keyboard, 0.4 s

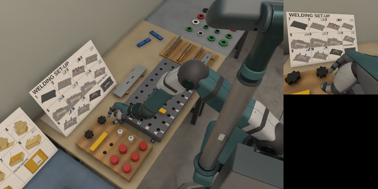R -147 1127 692, -58 78 -24, -38 0 93, 18, tips 15 24 124, 15 70 125, 7 43 74. Base. Camera 2050, 0 80 60, 100 0 0

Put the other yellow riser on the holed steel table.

B 117 13 12.9
